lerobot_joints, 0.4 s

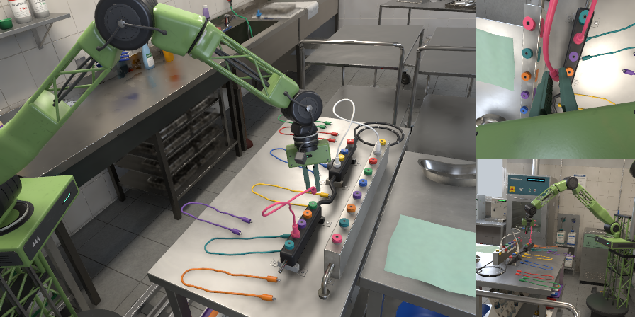R joints -4 48 83 -22 46 -69, 1002 1 182, 10 -26 -96, -99 1 -10, 14. Torso joints 774. Base. Camera 916 -822 829, -11 84 -53, 99 6 -12
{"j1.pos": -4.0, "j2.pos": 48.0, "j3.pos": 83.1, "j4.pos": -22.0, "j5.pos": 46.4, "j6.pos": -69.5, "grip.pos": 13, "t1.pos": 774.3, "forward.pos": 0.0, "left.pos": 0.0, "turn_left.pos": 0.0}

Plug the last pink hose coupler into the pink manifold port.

{"j1.pos": -4.4, "j2.pos": 58.2, "j3.pos": 67.5, "j4.pos": -44.3, "j5.pos": 73.3, "j6.pos": -55.7, "grip.pos": 0, "t1.pos": 774.4, "forward.pos": 0.1, "left.pos": 0.1, "turn_left.pos": 0.0}
